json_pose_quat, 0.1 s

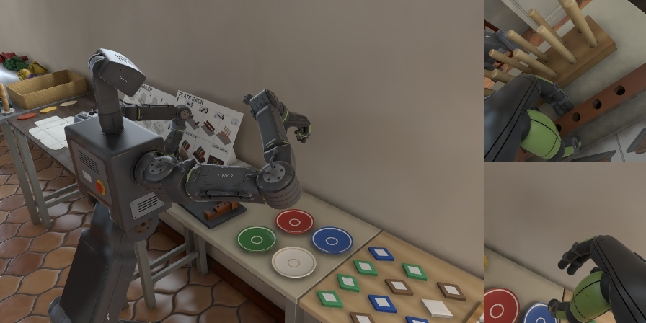R 476 -286 345, 17 -1 -98, 98 -8 17, 44, tips 15 17 124, 24 76 126, 6 77 125, -10 40 66, -21 39 60. L 452 389 28, 18 1 -98, 98 3 18, 36, tips 15 -21 124, 24 -71 125, 6 -73 125, -10 -40 66, -21 -39 60. Base. Camera -495 -1107 998, 59 64 -49, 73 -69 -3
{"right": {"position": [0.476, -0.286, 0.345], "rotation": [0.062, 0.732, 0.676, 0.061], "gripper": 0.044, "thumb": [0.015, 0.017, 0.124], "index": [0.024, 0.076, 0.126], "middle": [0.006, 0.077, 0.125], "ring": [-0.010, 0.040, 0.066], "little": [-0.021, 0.039, 0.060]}, "left": {"position": [0.452, 0.389, 0.028], "rotation": [0.061, 0.695, 0.713, 0.064], "gripper": 0.036, "thumb": [0.015, -0.021, 0.124], "index": [0.024, -0.071, 0.125], "middle": [0.006, -0.073, 0.125], "ring": [-0.010, -0.040, 0.066], "little": [-0.021, -0.039, 0.060]}, "base": [0.000, 0.000, 0.000]}

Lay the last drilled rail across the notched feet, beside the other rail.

{"right": {"index": [0.024, 0.077, 0.126], "little": [-0.021, 0.040, 0.059]}, "left": {"position": [0.453, 0.389, 0.025], "rotation": [0.062, 0.695, 0.713, 0.065], "gripper": 0.028, "thumb": [0.015, -0.025, 0.124], "index": [0.024, -0.066, 0.125], "middle": [0.006, -0.069, 0.125], "ring": [-0.010, -0.040, 0.067]}}
